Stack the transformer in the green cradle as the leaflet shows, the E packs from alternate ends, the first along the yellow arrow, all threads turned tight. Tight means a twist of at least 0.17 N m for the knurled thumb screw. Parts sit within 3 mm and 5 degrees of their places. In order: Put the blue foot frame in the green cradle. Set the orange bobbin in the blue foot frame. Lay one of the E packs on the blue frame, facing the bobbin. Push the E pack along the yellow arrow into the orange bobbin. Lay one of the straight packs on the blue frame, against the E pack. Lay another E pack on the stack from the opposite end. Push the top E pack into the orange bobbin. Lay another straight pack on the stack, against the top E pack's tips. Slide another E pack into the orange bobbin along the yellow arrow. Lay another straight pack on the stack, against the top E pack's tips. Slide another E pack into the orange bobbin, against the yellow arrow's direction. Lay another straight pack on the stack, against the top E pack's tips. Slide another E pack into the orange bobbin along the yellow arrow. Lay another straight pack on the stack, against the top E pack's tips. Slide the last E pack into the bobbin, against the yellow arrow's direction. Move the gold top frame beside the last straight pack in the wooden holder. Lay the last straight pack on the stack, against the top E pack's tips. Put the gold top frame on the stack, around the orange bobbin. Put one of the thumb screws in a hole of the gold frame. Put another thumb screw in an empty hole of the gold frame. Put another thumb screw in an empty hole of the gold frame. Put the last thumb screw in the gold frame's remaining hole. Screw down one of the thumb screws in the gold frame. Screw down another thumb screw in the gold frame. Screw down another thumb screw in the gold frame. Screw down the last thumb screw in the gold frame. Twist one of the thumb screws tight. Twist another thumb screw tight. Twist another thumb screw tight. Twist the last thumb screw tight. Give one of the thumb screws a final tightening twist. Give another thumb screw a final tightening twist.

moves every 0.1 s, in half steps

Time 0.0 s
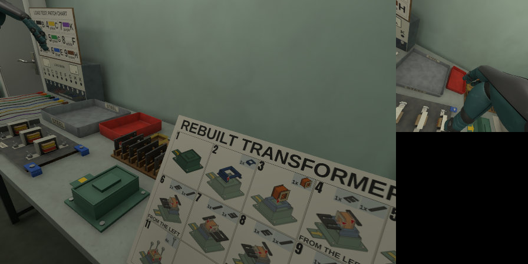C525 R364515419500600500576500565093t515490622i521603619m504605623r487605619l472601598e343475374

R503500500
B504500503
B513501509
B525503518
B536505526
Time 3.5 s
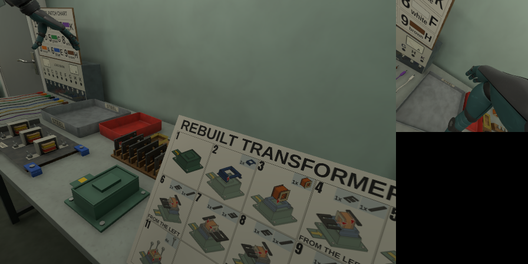C525 R360521469500600500564500577093t515475615i521616611m504616616r487617613l471611592e346480422

R617536465500526500500t500504502i500495503m500495503r500496502l500498502
R616536464500526500500i500496503l500498501
R616536464499526498500t500499499i500497502
R619536464499526498500t500501499i500498501m500499501
R619536464499528498500t500504501
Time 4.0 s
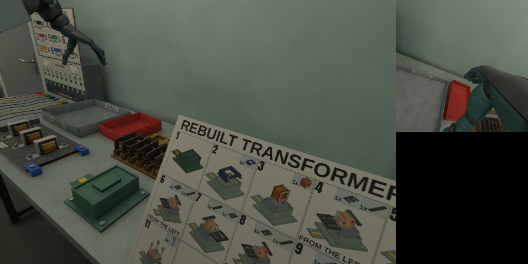C525 R393532459499600500581500558093t515479616i521611615m504613618r487613614l472608593e369489416

R616536464499528498500t500503501i500498501m500499501
R616534464500526500500t500499500i500500501r500501500
R617536465500526500500t500500501i500501500m500500499l500499501
R619536464499526498500t500501501i500501500m500500499r500500501
R618536463499526498500r500499500
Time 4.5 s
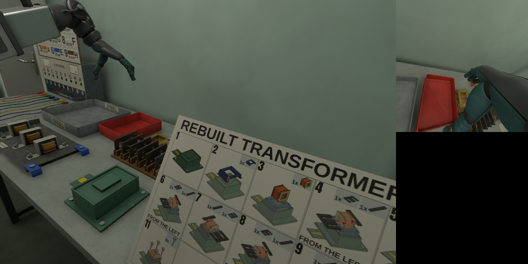C525 R425542448499600500593501536093t515481618i521612615m504613618r487614615l472608594e392497412

R616536464499526498500l500501500
R617534465499526498500m500500501
R617536465499526498500
R617536465499526498500
R617536465499528498500
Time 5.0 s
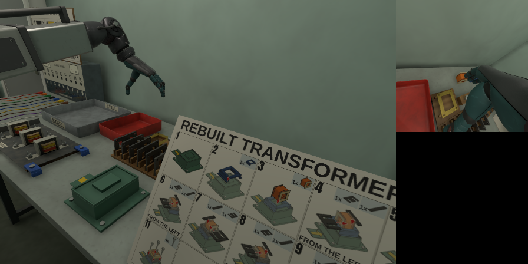C525 R457552438499600499599501511093t515482618i521612615m504613619r488613615l472609593e416506410

R619536464501528497500
R619536464501526497500
R617536465500526500500
R617536465500526500500
R617536465499526498500
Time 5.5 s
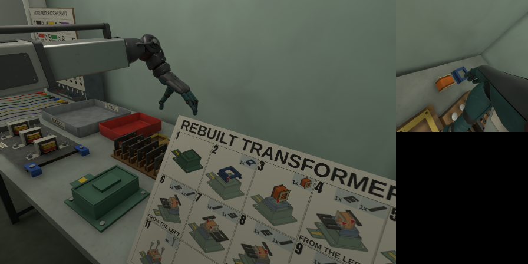C525 R489562428499600500599501485093t515482618i521612615m504613619r488613615l472609593e444514408

R616538467499526498500
R616536467499526498500
R617536465499526498500
R618536467501526497500
R612540469501526497500
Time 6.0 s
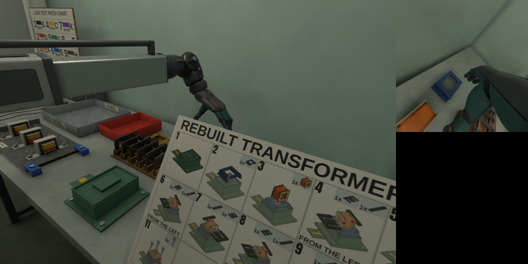C525 R522572418499600500592501461093t515482618i521612615m504613619r488613615l472609593e474522408

R600548471499524498500
R582554478499522498500
R554548485499516498500
R529532494499510498500
R511516498
